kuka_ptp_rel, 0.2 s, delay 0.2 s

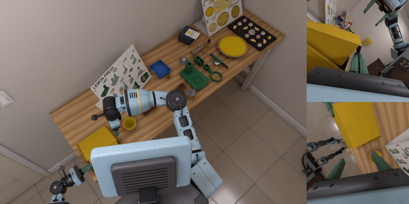R joints 127 29 -102 91 114 -83 -17, 489 -112 275, -3 13 -99, 97 -24 -6, 81. L joints 47 40 -46 90 -40 59 -57, 453 92 132, -4 -100 0, -83 3 56, 2. Torso joints 489. Base. Camera -34 40 1451, 37 -31 -87, -65 -76 -1

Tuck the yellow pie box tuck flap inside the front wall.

R: PTP_REL {A1 -0.02, A2 -3.71, A3 0.24, A4 -4.38, A5 0.96, A6 -2.93, A7 -3.10}
R: GRIP(87.8)
L: PTP_REL {A1 4.47, A2 2.64, A3 -3.79, A4 2.91, A5 3.56, A6 -2.98, A7 19.15}
L: GRIP(0.1)
SET_torso({t1 -1.3})
